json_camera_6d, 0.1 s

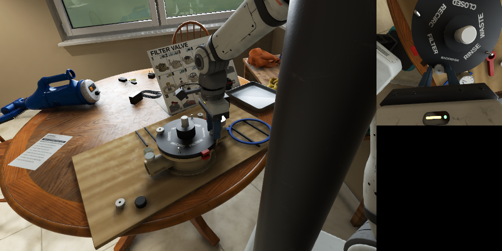R 77 17 660, 9 81 57, -31 -53 79, 34. Base. Camera 529, -10 -81 -57
{"arm": {"position": [0.077, 0.017, 0.660], "rotation": [-0.948, 0.249, -0.200, -0.306, -0.526, 0.793], "gripper": 0.034}, "base": [0.000, 0.000, 0.000]}

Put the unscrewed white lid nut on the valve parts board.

{"arm": {"position": [0.077, 0.017, 0.661], "rotation": [-0.982, -0.025, 0.187, 0.167, -0.578, 0.799], "gripper": 0.034}, "base": [0.000, 0.000, 0.000]}
